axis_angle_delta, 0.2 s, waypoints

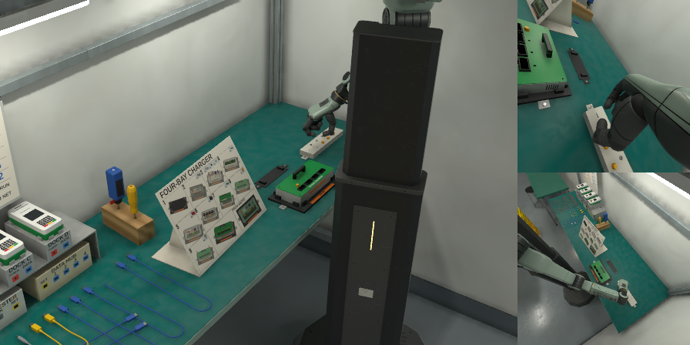R 486 323 87, -1 1 -100, -37 93 2, 13, tips 22 33 129, 23 79 130, 8 52 89, -14 48 80. Base. Camera -1892 -173 1428, 81 25 -53, 30 -95 0

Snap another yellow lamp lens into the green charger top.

position: 5.0 -0.1 -1.4; rotation: 0.02 -0.05 -1.00 7.7; gripper: 1.4; thumb: 0.0 -0.1 0.0; index: 0.0 0.1 0.0; middle: 0.0 0.0 0.0; ring: 0.0 0.0 0.0
base: 0.0 0.0 0.0
